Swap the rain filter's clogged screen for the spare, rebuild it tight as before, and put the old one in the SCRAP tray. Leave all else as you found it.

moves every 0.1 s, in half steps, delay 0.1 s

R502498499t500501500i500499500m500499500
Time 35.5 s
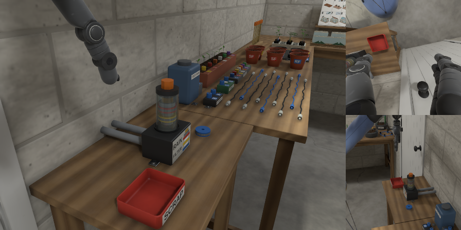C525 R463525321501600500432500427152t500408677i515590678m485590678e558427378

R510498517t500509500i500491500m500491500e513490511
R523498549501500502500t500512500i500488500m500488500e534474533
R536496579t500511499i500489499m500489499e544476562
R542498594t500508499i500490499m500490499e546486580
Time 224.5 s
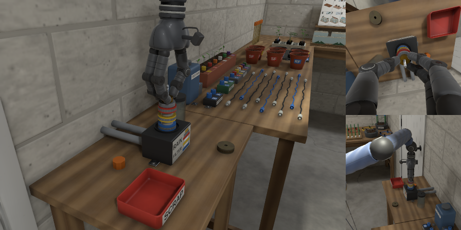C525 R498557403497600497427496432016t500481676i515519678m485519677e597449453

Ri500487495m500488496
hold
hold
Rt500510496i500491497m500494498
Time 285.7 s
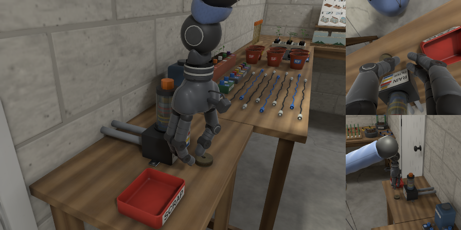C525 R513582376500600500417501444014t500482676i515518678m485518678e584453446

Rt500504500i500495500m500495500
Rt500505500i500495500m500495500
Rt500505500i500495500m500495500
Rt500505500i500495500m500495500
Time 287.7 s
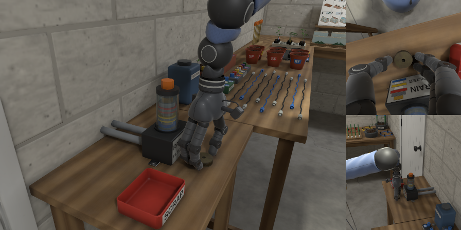C525 R522594390498600497430497429055t500460676i515538678m485538678e596461459

hold
hold
Rt500504501i500495500m500494500
hold
Ri500495500
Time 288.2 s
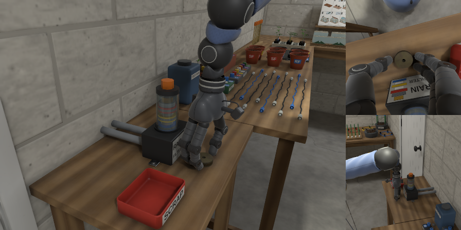C525 R522594390498600498430497428052t500461677i515536678m485536678e596461459

Rt500506500i500495500m500494500
Ri500495500m500494500
Ri500495500
Rt500506500i500495500m500494500
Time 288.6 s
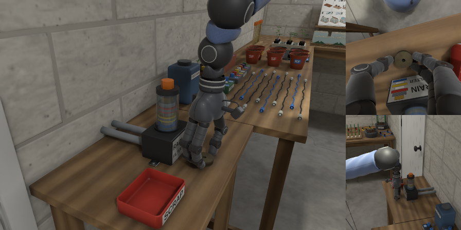C525 R523594390498600498430498428044t500464677i515530678m485529678e596461459

Rt500502500i500495500m500494500
Rt500503499i500499499m500498499
Rt500508498i500496499m500497499
Rt500513497i500494498m500494498
Rt500514497i500493498m500493498
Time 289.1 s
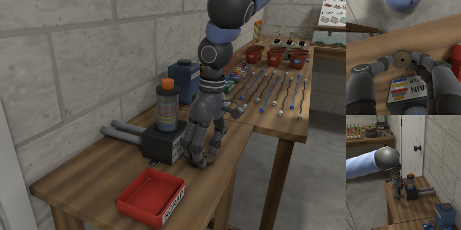C525 R522594390498600498430498429040t500464677i515527678m485526678e596461459

R500498496i500492498m500492498
R500490496
R493476488499502503500m500492497e508488498
R482458474499506503500e494476482
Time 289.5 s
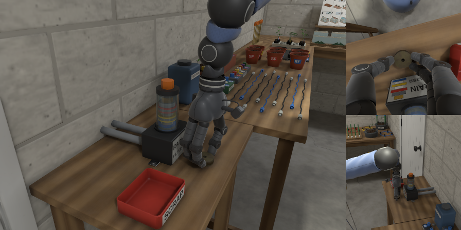C525 R522592389497600498430496429039t500466677i515528678m485526678e596460458

R464454452500510500500t500508498i500494498m500494498e470476469
R448460433500510500500e446484456
R438470420500510500500e432490448
R435476415500512500500e429494444
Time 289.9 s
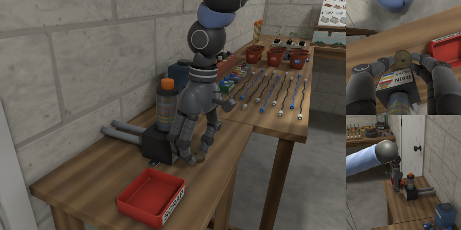C525 R512584377497600498425496434039t500465677i515528678m485526678e586455448

R436480417498512501500e430498442
R438482416498512501500e432502441
R441494421500510500500e433510442
R447514431501510502500e437522449
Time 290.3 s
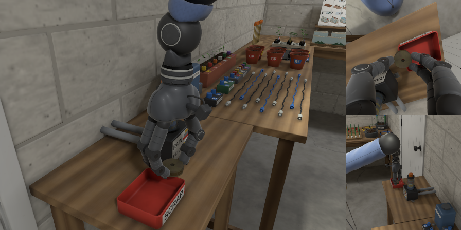C525 R498581359497600498419497441039t500465677i515528678m485526678e570454435

R461532451499508503500e450530467
R484546477
R500548496t500510498i500492498m500493498
R503538501t500509498i500493498m500494498
